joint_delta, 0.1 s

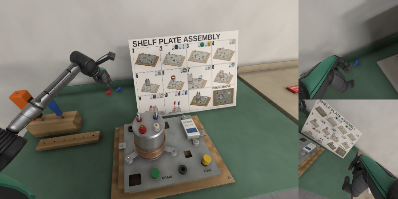R joints 47 76 -1 118 90 -94 12, 428 -331 337, 0 0 -100, 94 34 1, 10, tips 18 29 107, 17 65 108, 6 44 74, -10 40 66, -22 39 59. L joints 43 52 -21 93 38 -77 52, 607 389 116, 11 -18 -98, -84 -54 1, 30, tips 15 -24 124, 24 -69 125, 6 -69 125, -10 -40 66, -21 -39 60. Torso joints 234. Base. Head 16 34. Camera 145 24 493, 71 23 -66, 27 -96 -4

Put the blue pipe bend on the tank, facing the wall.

R500500500499500500499501t500500500i500499500m500500500r500500500l501501499 L571415455381398508561501t500500500i500500500m500501500r500500500l501500500 B500500500 E500500
